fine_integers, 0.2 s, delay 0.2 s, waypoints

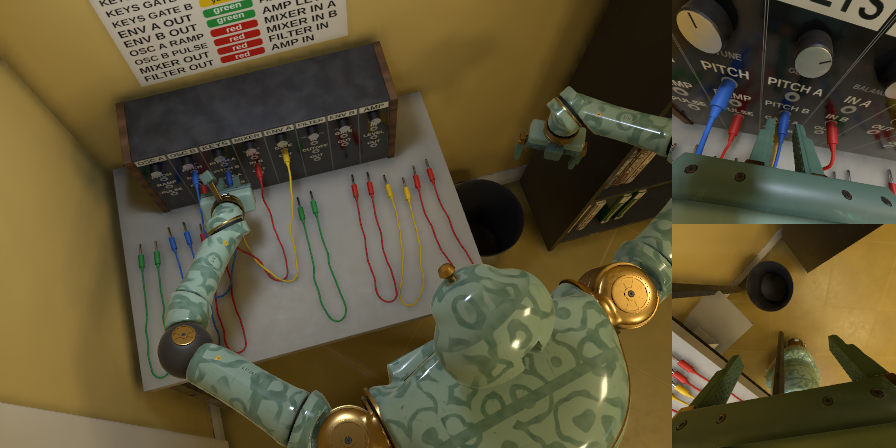R 414 -435 924, 0 -1 -100, -66 -75 1, 110. L 701 228 943, 76 -21 -62, -26 -97 2, 23. Base. Camera 20 225 2227, 34 -12 -93, -46 -89 -6
41435,-43454,92413,29320,-11094,-12,11000,70060,22765,94291,26966,-3397,13016,2346,0,0,0

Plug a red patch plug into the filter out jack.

41376,-43384,92460,29378,-10910,51,11000,63494,23927,98321,26984,-3347,13084,2346,8,-6,0
